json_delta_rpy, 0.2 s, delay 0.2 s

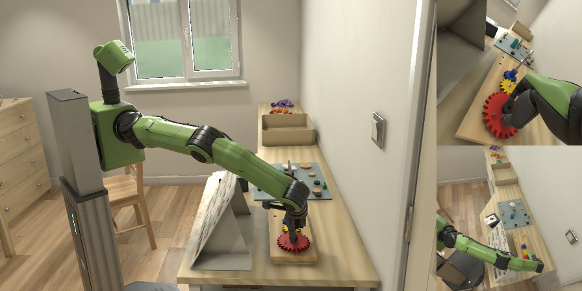R 356 -631 67, 0 0 -100, 77 64 0, 17, tips 15 26 124, 15 70 125, 6 45 70, -10 42 61. Base. Camera -389 -1362 737, 52 79 -32, 82 -57 -6

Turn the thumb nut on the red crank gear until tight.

{"arm": {"grip": 0.04, "thumb": {"thumb_x": -2.5, "thumb_y": 5.0, "thumb_z": 0.1}, "index": {"index_x": 1.6, "index_y": -5.2, "index_z": 0.2}}}
